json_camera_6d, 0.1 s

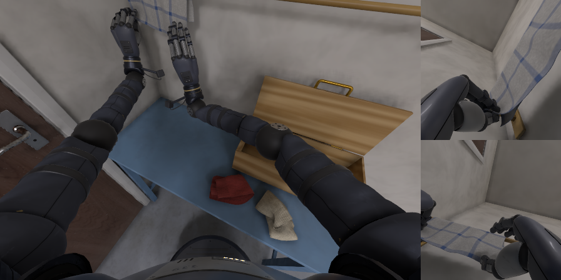R -104 -323 528, -10 -98 16, -19 -14 -97, 54, tips 17 35 124, 21 99 124, 4 109 125, -13 108 119, -29 103 103. L -267 -437 555, 5 -98 20, 2 20 98, 0, tips 14 -42 125, 22 -53 126, 4 -51 125, -13 -47 122, -28 -49 110. Base. Head 0 52. Camera 615, 0 -61 -79
{"right": {"position": [-0.104, -0.323, 0.528], "rotation": [-0.978, 0.124, 0.168, -0.185, -0.144, -0.972], "gripper": 0.054, "thumb": [0.017, 0.035, 0.124], "index": [0.021, 0.099, 0.124], "middle": [0.004, 0.109, 0.125], "ring": [-0.013, 0.108, 0.119], "little": [-0.029, 0.103, 0.103]}, "left": {"position": [-0.267, -0.437, 0.555], "rotation": [0.998, 0.045, -0.033, 0.023, 0.202, 0.979], "gripper": 0.000, "thumb": [0.014, -0.042, 0.125], "index": [0.022, -0.053, 0.126], "middle": [0.004, -0.051, 0.125], "ring": [-0.013, -0.047, 0.122], "little": [-0.028, -0.049, 0.110]}, "base": [0.000, 0.000, 0.000], "head": [0.000, 0.909]}

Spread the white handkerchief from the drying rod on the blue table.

{"right": {"position": [-0.099, -0.325, 0.536], "rotation": [-0.978, 0.117, 0.173, -0.190, -0.146, -0.971], "gripper": 0.057, "thumb": [0.017, 0.035, 0.124], "index": [0.021, 0.101, 0.124], "middle": [0.004, 0.115, 0.124], "ring": [-0.013, 0.111, 0.119], "little": [-0.030, 0.107, 0.101]}, "left": {"position": [-0.268, -0.437, 0.555], "rotation": [0.998, 0.045, -0.033, 0.023, 0.202, 0.979], "gripper": 0.000, "thumb": [0.016, -0.060, 0.119], "index": [0.020, -0.042, 0.122], "middle": [0.005, -0.046, 0.123], "ring": [-0.013, -0.047, 0.122], "little": [-0.027, -0.050, 0.109]}, "base": [0.000, 0.000, 0.000], "head": [0.000, 0.909]}
